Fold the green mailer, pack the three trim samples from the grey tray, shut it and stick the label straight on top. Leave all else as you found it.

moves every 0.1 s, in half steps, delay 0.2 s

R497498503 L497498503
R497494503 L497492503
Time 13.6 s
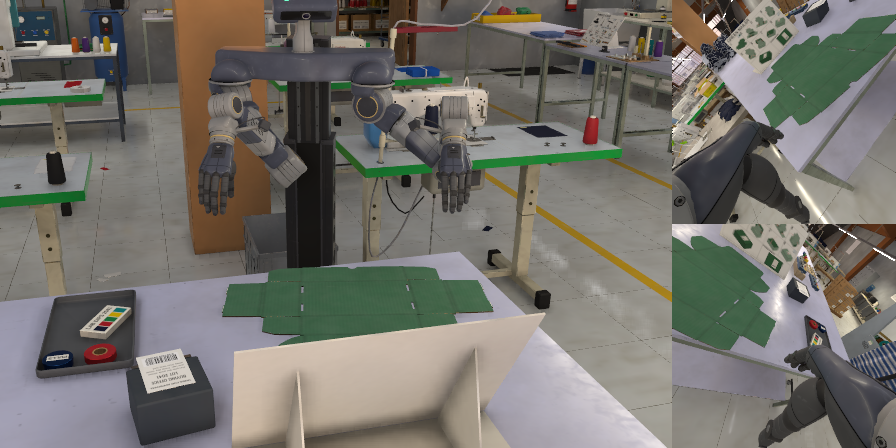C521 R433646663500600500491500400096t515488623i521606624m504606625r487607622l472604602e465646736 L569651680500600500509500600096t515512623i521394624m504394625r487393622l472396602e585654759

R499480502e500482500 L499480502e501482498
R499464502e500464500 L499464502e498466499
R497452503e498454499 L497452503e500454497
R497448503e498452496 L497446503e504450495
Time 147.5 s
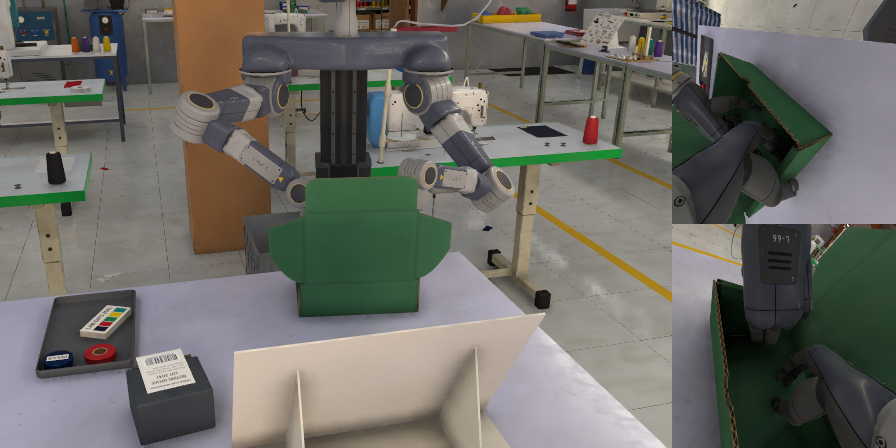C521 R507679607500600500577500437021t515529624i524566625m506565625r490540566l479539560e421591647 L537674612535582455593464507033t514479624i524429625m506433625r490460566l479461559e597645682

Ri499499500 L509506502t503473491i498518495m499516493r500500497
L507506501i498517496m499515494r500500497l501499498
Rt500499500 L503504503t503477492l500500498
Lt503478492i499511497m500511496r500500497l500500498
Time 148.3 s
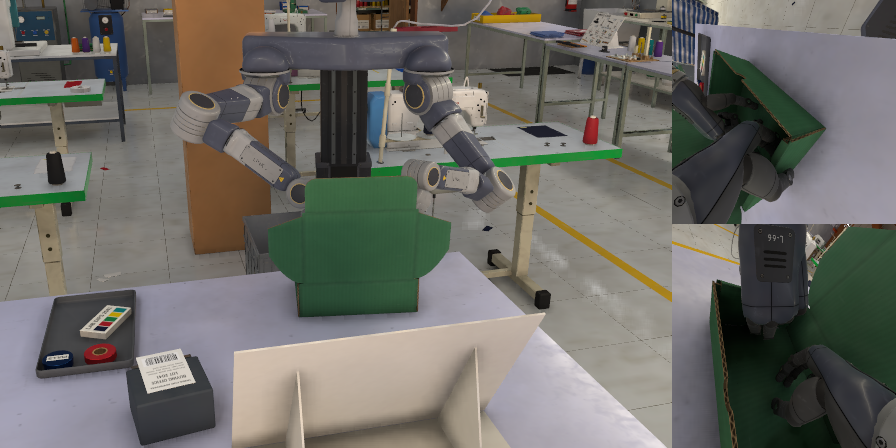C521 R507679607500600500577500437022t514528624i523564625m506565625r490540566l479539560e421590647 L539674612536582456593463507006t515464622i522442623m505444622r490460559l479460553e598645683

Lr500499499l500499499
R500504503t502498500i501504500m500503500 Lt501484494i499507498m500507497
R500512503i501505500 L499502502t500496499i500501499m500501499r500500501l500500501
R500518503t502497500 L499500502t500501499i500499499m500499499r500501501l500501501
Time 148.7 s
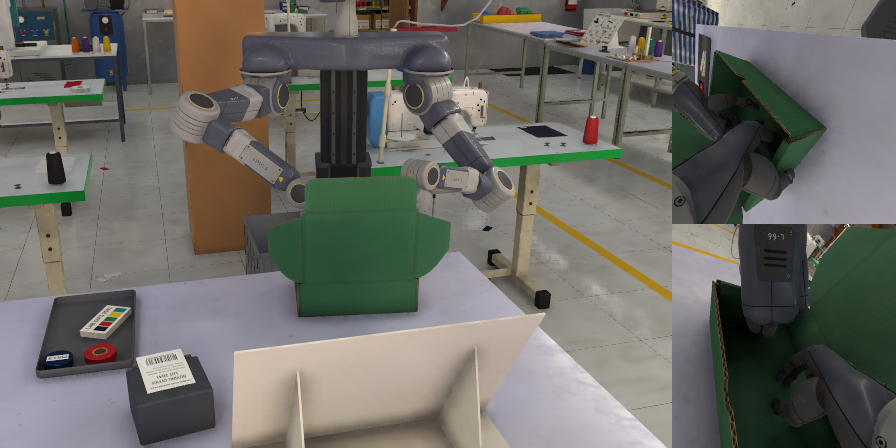C521 R507679607500600500577500437023t514528624i524565625m506565625r490540566l479539560e421591647 L539674612536582455593463507006t515465623i523442624m506445623r490459557l478459552e598645683

R497518503t502498501i500504501 L497494500502498494500t500502500i500497500m499497500
Ri500504501m500502501 L497490500501498493500t500502499i500497500m500496500
R497518503t503498501 L498492499499500494500m500497500
Ri500505501m500502501 Li500501500
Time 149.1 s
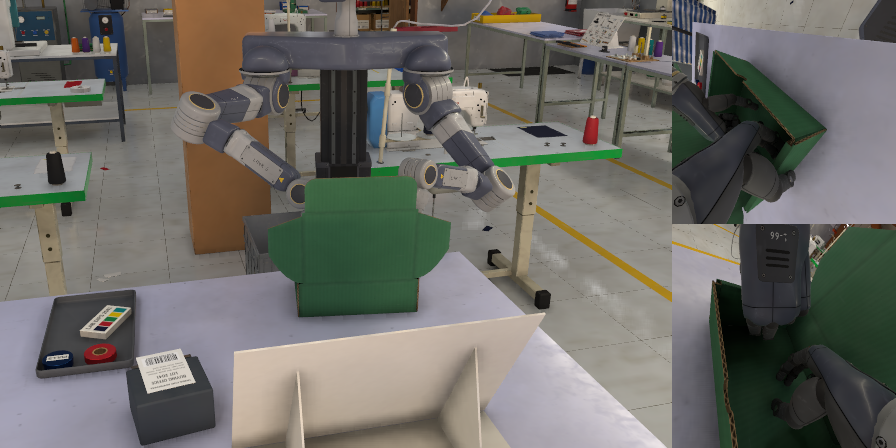C521 R507679607500600500577500437025t514527624i524567625m506567625r490540566l479539560e421591647 L539673612539581456591460508013t515469623i523439624m506442623r490460558l478460553e597644681

Rt503497501m500503501 Li500501500
Lt500504502i501500502m500500503r500500508l501501507
Rt504497502 Lt500505502
Li501502501m500502502
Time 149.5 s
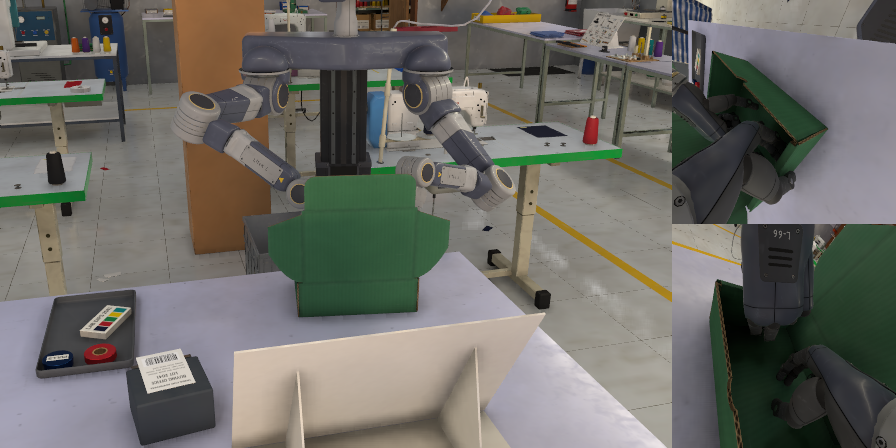C521 R507679607500600500578500437026t514526624i523567625m506567625r490540566l479539560e422591646 L539673612540581456591459507015t515470623i523439624m506440624r491460560l478460554e597644680

Li500505500m500505500
Li500506500m500506500
Li500501500m500506500
Rt504496501 Lt500498500i499503499m500501499
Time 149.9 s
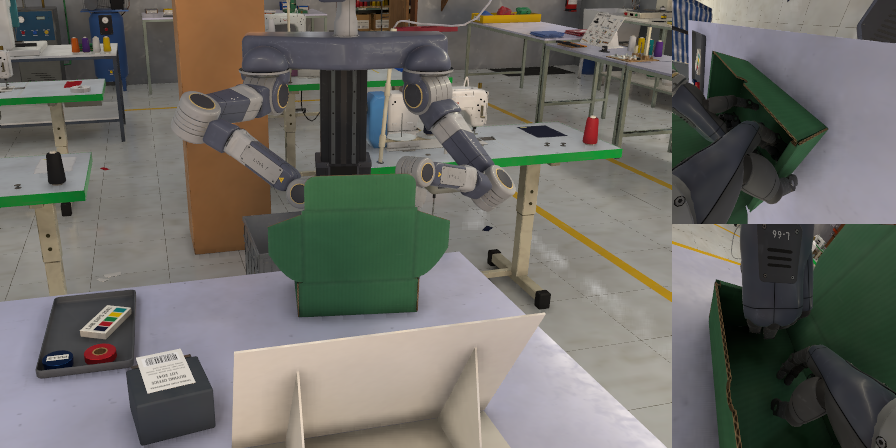C521 R507679607500600500577500437028t514526625i524570625m506568625r490540566l479539560e422591646 L539673612540581456591459507016t515474624i524441626m506444626r491460566l479461559e597644680

Lt501489498i499506498m500504497r500500499l500500499
Ri501501501 Lt502478494i498512496m499509495r500500497l500500497
Rt505496501 Lt503471488i497517493m499513492
Ri500501501 Lt502480492i497514494m499512493r500500497l501500497
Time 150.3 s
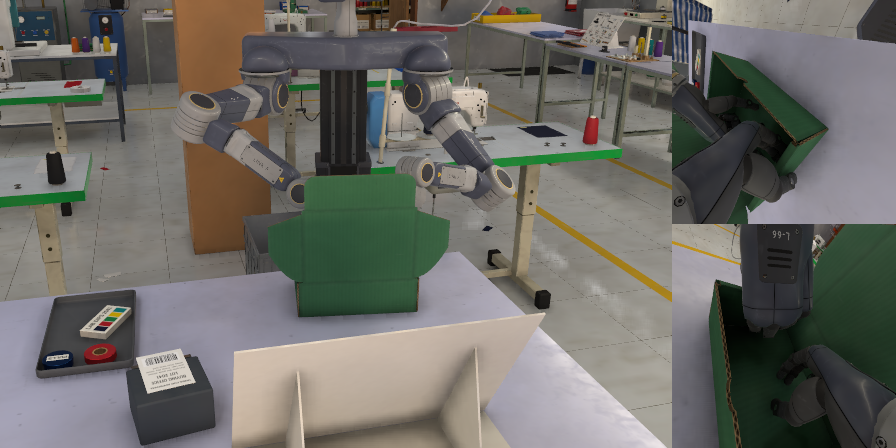C521 R507679606500600500577500437028t514526625i524569626m506569625r490540566l479539560e422591646 L539673612539581456591459507008t516468623i524443626m506446625r491460565l479461558e597644680

Rt504497500i500501500 Lt501483494m499511494r499500497
Rm501500500 Lt501480492i496514494m498513493l501499498
Lt501476490i496515493m499514492r500500497l500500498
Lt502476491m501512493l500500498
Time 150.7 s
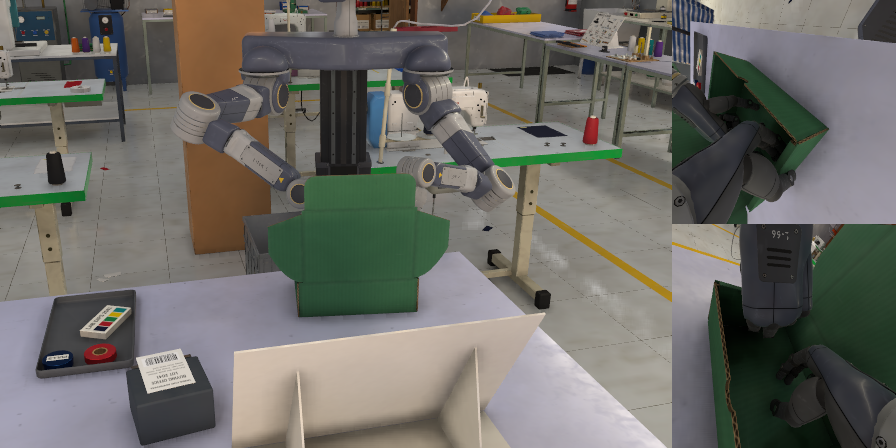C521 R507679606500600500578500437029t515525624i524568626m506569625r490540566l479539560e422591646 L539673612539581456591460507007t516467623i524444625m504447624r490460561l479460555e597644680

Rt502500500i500499500m500499500 Lt501485495i498511495m503508496r500499497l500500498
Rt501506499i499497499m499497499r500500499l500501498 Lt500482494i498512495m501510495l500499498
Rt501508499i499495499m499496499r500500497l501500497 Lt499479492i498513495m498512494r500499498
Rt501509499m500496499l501500497 Lt500476491i497514494m498513493r500499498l500499499
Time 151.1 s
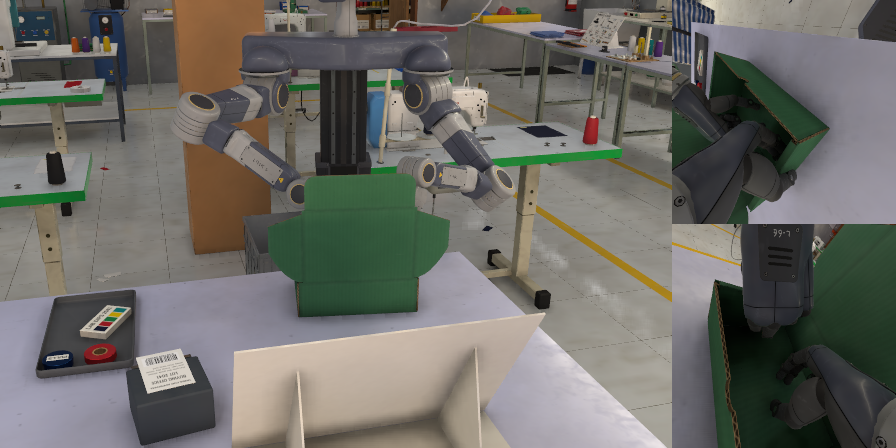C521 R507679606500600500578500437029t515525624i524568625m507568625r490540566l479539559e421591647 L539673612538581456592460507007t517468623i524445625m507447624r490459558l479460552e597644680

Rt502509498r500500497l501500497 Lt500476490l500499499
Rt502507499r500500497 Lr499499499
Rt502504500i500499500m500501500r500500497l500500498 L503500500500500500500r499498499
Rt501501500l500500498 L504496501500500513500
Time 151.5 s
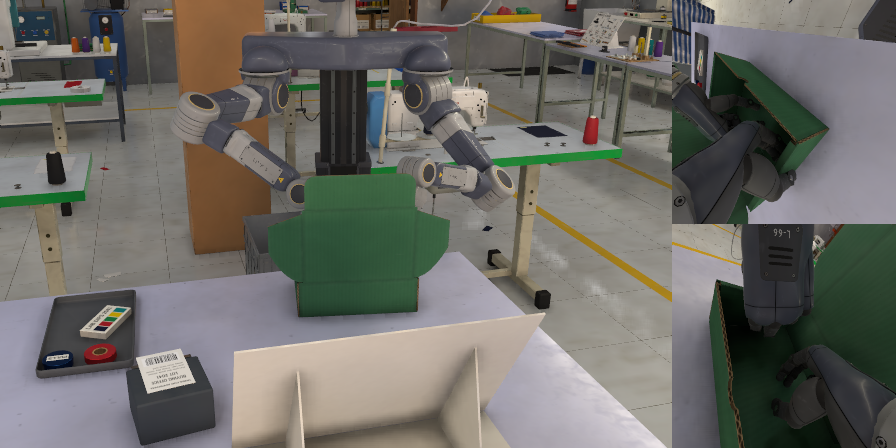C521 R507679607500600500577500437021t514529623i523565625m507564624r491540561l480539555e422591647 L539673612538581456592461507006t516467623i524445625m506447624r490458556l478458551e597644680

Rt501500501i500501501m500502501r499501499l500501499 L506494502498498524500
Rt501499501r499502500l500501500 L506494502499498530500
Rt501499501m500502501r500501501l500500502 L506494502497500529500
Ri500502500r500500502 L506494502498500524500
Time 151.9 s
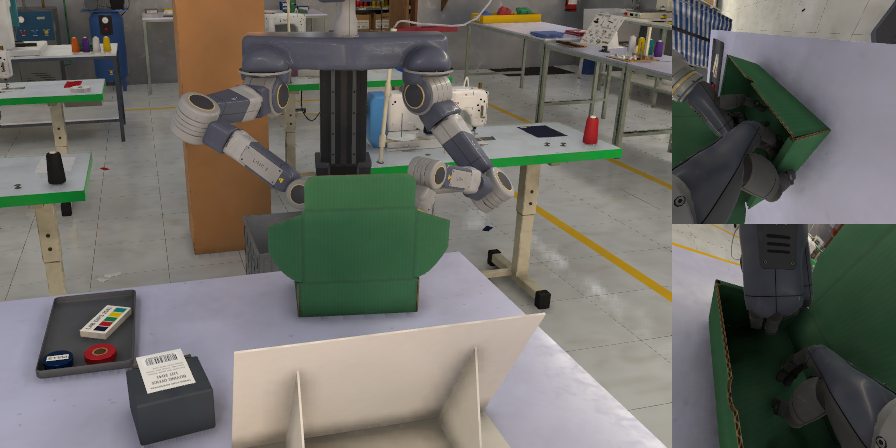C521 R507679607500600500577500437022t514529624i523565625m507566625r490541560l479540554e421591647 L539673612525586455597476508005t516466622i524445625m506447624r490457556l478458551e598648688

Rr500500503l500500502 L504494501498500522500t501479492i496515494m499514492e504510527
Rl500500502 L504494501497500519500
Rt501498501r500500502 L503494500497500516500
hold
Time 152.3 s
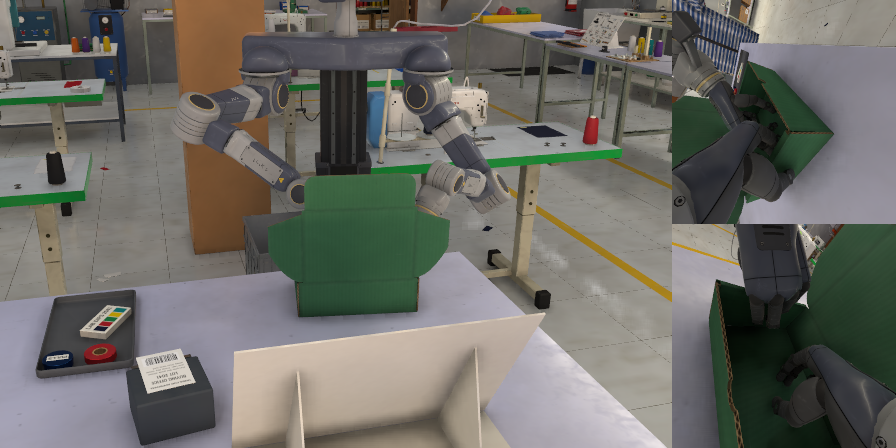C521 R507679607500600500577500437022t514529623i523566625m506566625r490541563l479540557e422591647 L539672612510588454599492508004t514465622i523445625m503447625r490457556l478458551e598651695

Rr500500501l500500501 L501494498
Lm502515491
Rr500500501
Ri501502501 L503496500499500504500t501486495i499509496m501511494
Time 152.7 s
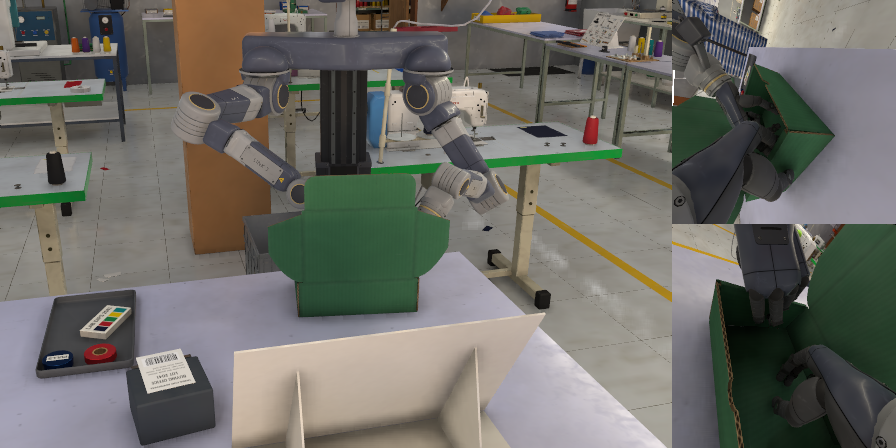C521 R507679607500600500577500437022t514529624i523566625m506566625r490541564l478540558e422591646 L539672612507588454600496508004t514465622i523446625m504447625r490457556l478458551e598652696

L506498502498500514500t499497499i500502499m497503498
L507500504498498522500t499501500i500499500m497499500
L504506501498498514500t499502500i499498500m499499500
L503512500501500506500t500501500i499500500m499501499
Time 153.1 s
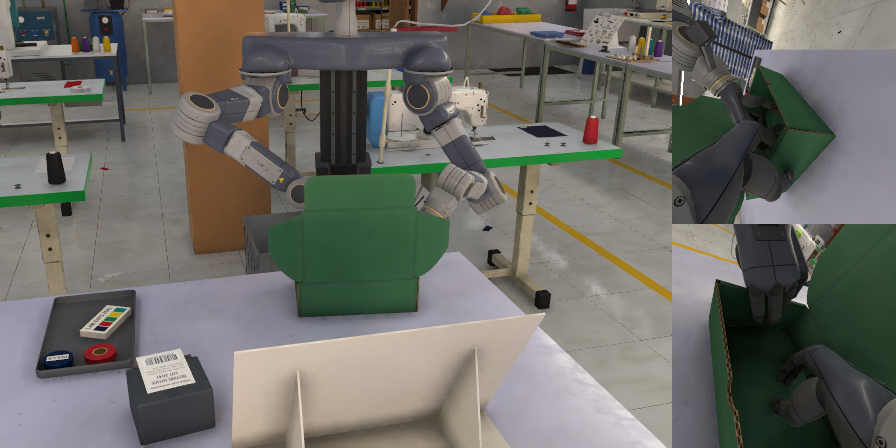C521 R507679607500600500577500437022t515529624i524565625m507566625r490541565l478540558e422591646 L540672612498588453599507508007t514466622i523444625m503444626r490457556l478458551e596654700

L503516497t500501500i499500500m499500499
L503520497502500501500t500501500m499500499
L504526495r500501501
L504530495m500501500
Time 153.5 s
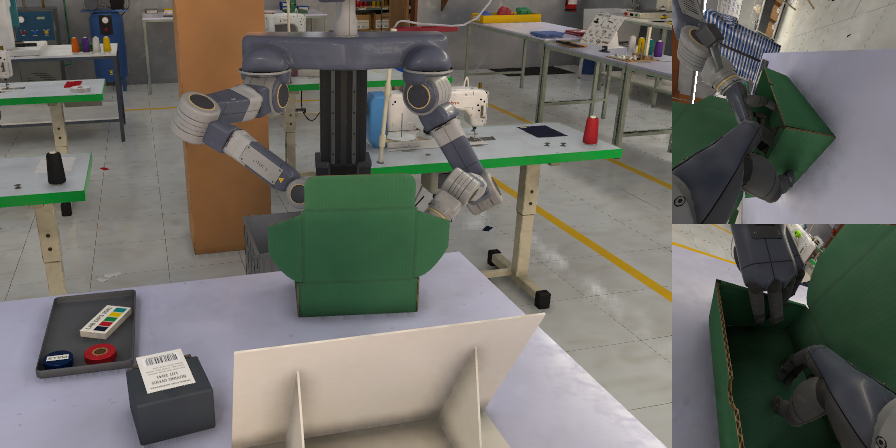C521 R507679607500600500577500437022t515530624i524566625m507567625r490541565l478540558e422591646 L539673612496587452599508508009t514468622i522444625m502443625r489456555l478458551e595655701

hold
Lt501500500
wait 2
L505518497t500501500i500498500m500499500r500501502
L504510498505500497500t500502500i500497500m500497500
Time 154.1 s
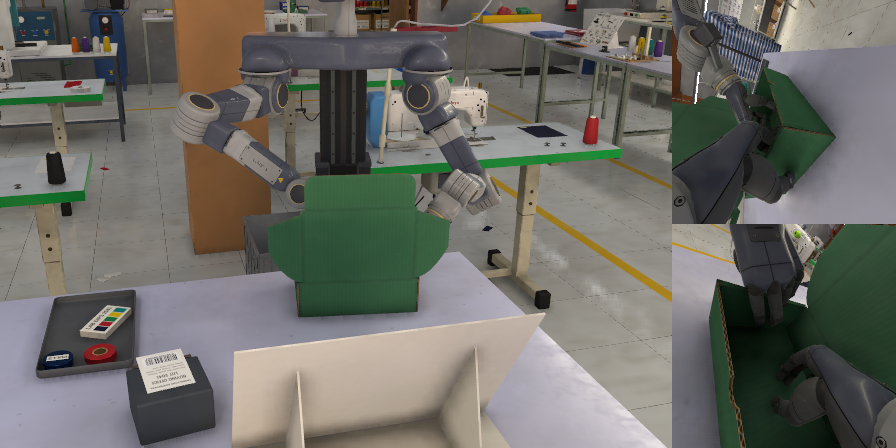C521 R507679607501600500577499437022t515530624i524566625m507567625r490541565l478540558e422591646 L539673612496587451599509508010t514469623i522444625m502444625r490457554l478458551e595655702

L504502498504500495500r500501502
L501492498504500495500t500502500i501493500m500493500r500501504l500500501
L500480497514500493500t500502501i501493500m502493500r500501506l500501501
L497468497525500492500t501502501i501494500m502494500r500501504l501502505
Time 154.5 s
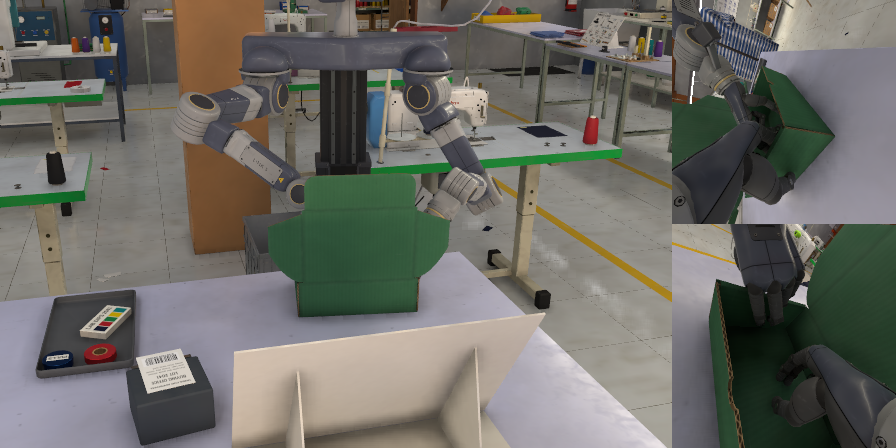C521 R507679607500600500577500437022t515529624i524565625m506566625r490541565l478540558e422591647 L540672612499588453600505508016t514470623i522439625m502440625r490458557l478458551e596654700

L497460497532500496500t501502501i501497500m503497500r501503504l501501503
R496512505 L497454497537500499500m502498500r500501505l501502504
R496476505e499478502 L498452499537500502500t500501501l501502503e507468454
R497434503e492450506 L498448499536500504500r500500502e507444435
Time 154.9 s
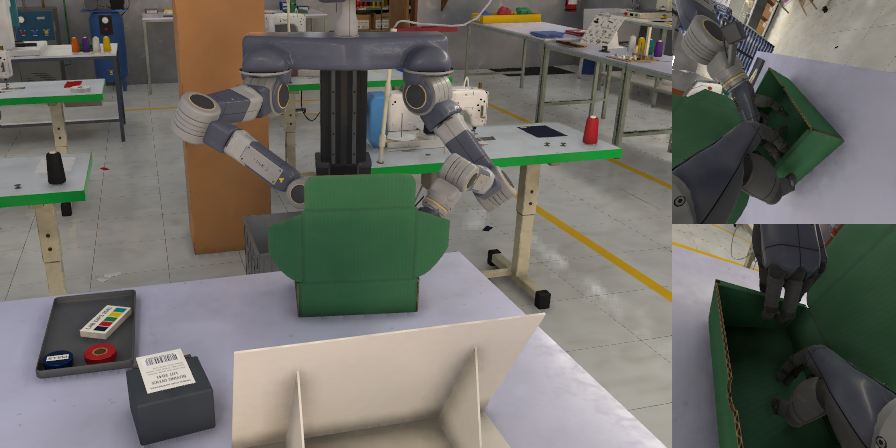C521 R507679607500600500577500437022t515529624i524565625m507566625r490541565l478540558e421591647 L540664612502596474600500508024t515473624i523433625m505434625r490460563l479461555e601644684

R500402503t500498500i500501500m500501500r500500501l501500501e488438511 L500432497530500501500r500500501l500500502e511432436
R499398507e487442515 L502422494520500501500e505438444
R501398506e490448515 L503448497
R500408503l500499501e490456515 L500482500503500500500l500499501
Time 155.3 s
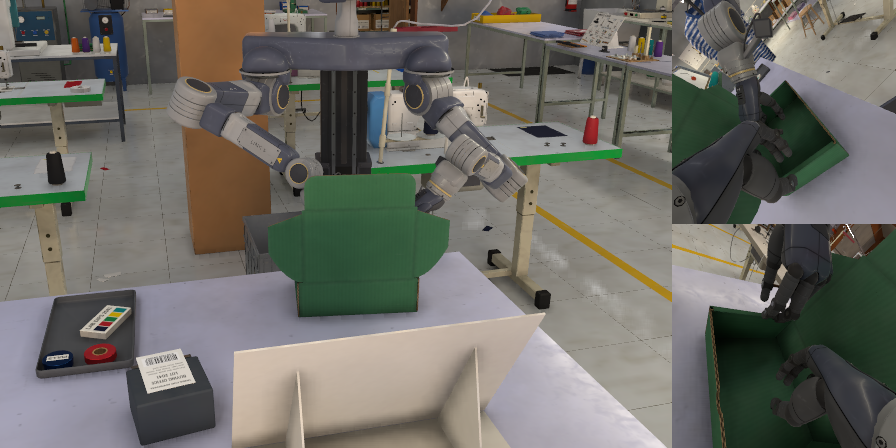C521 R507661607500600500577500437026t515526624i524568625m507568625r490541565l479540559e419579649 L540651611500600495600500508025t515474625i524433625m506433625r490460566l479462559e602631671

R500444503 Lm501500500
R499482502
hold
hold
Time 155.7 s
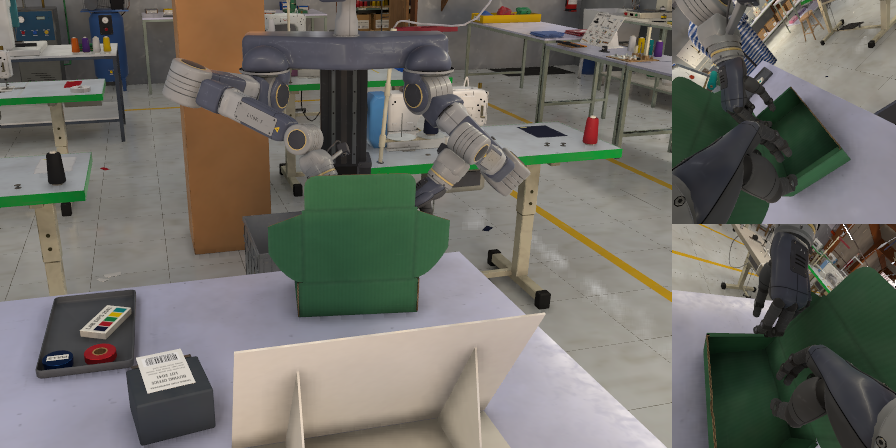C521 R507649607500600500577501437027t515526624i524568625m507568625r490541566l479539560e417572651 L540648611500600497600500508025t515474625i524433625m506433625r490460566l478461559e602630670

R500500503
L500500503
L502500504
R499498504 L501500506
L499500504
